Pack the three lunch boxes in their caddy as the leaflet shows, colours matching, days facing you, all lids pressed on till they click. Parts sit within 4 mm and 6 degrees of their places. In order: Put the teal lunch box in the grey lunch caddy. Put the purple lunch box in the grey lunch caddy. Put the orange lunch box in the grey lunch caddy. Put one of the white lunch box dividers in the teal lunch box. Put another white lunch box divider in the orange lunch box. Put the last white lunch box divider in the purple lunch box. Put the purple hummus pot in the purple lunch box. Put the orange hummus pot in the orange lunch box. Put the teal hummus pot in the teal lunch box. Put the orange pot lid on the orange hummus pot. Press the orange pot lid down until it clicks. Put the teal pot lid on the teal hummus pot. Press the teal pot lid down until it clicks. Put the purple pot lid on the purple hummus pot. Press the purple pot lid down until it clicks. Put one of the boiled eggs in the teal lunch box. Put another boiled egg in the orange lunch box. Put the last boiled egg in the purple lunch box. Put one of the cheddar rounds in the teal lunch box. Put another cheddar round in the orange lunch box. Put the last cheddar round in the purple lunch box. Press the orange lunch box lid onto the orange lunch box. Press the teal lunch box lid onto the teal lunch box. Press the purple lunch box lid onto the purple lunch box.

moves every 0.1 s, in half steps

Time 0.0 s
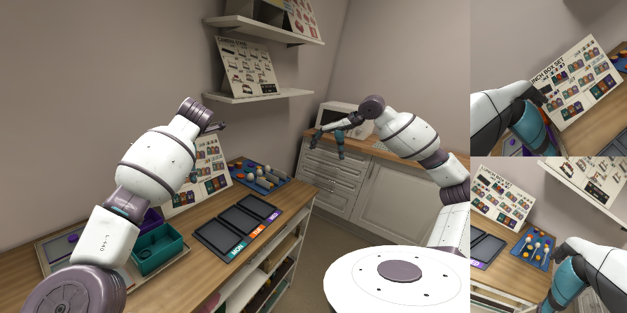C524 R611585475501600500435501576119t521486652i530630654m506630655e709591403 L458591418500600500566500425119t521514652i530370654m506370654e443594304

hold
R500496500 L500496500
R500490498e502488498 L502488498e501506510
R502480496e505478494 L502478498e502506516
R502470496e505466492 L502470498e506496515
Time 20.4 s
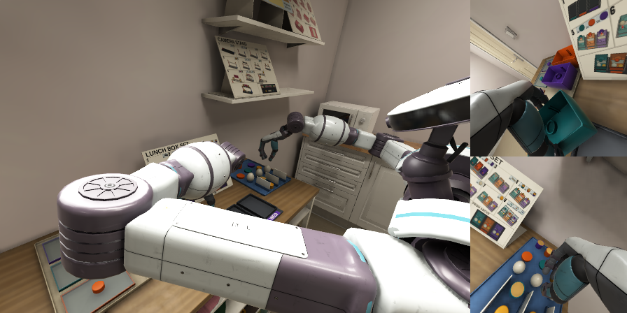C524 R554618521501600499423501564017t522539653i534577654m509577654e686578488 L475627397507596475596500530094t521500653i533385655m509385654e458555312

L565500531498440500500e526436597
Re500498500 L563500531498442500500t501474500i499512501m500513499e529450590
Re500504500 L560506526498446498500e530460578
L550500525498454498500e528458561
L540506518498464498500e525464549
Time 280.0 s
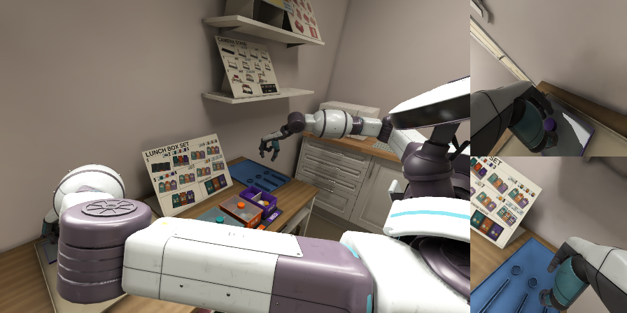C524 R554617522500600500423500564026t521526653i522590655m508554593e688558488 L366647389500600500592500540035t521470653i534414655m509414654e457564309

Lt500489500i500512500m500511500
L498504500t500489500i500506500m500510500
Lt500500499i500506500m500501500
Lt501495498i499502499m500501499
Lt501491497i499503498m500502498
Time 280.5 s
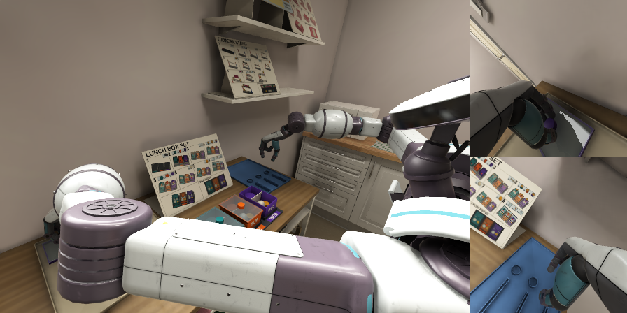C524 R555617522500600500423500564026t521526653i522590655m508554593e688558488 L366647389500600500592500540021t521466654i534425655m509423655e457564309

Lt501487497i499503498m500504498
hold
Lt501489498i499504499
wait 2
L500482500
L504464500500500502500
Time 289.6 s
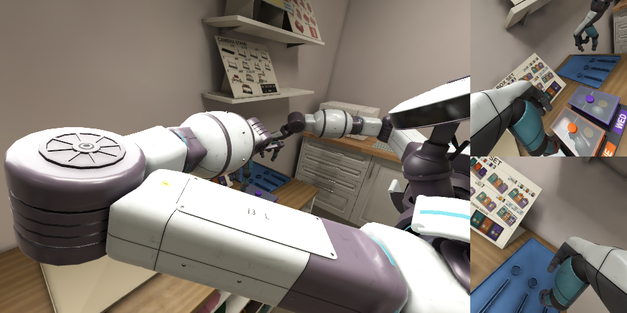C524 R554617522500600500423500564026t521526653i522590655m508554593e688557488 L509602424501600500542500409060t521482653i534402655m509402655e461535300

hold
hold
hold
hold
hold
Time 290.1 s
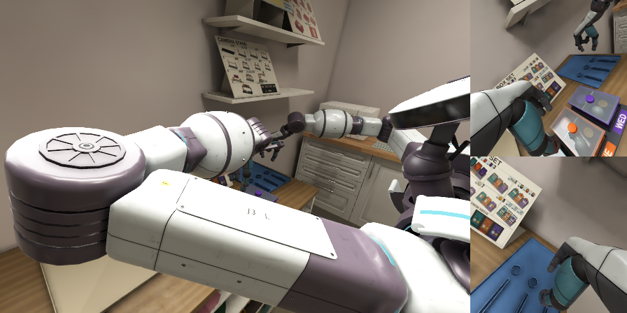C524 R554617522500600500423500564026t521526653i522590655m508554593e688557488 L509602424501600500542500409060t521482653i534402655m509402655e461535300

done
